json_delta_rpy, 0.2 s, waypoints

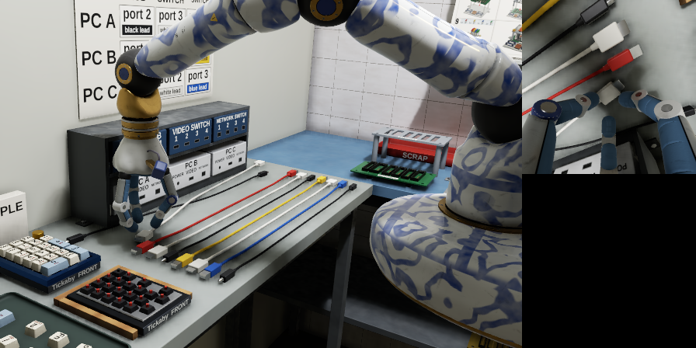R 571 254 33, 0 -1 -100, 84 54 -1, 28, tips 0 -22 147, 19 11 147, -19 11 147. Base. Camera -35 862 383, 50 -82 -29, -84 -54 6

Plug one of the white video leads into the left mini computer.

{"arm": {"position": {"x": 0.0, "y": -0.8, "z": -0.2}, "rotation": {"roll": 1.4, "pitch": 0.3, "yaw": 0.7}, "grip": 0.21, "thumb": {"thumb_x": 0.0, "thumb_y": -0.7, "thumb_z": -0.2}, "index": {"index_x": -0.7, "index_y": -0.3, "index_z": -0.5}, "middle": {"middle_x": 0.7, "middle_y": -0.3, "middle_z": -0.5}}, "base": {"forward": 0.2, "left": -0.2, "turn_left": 0.0}}
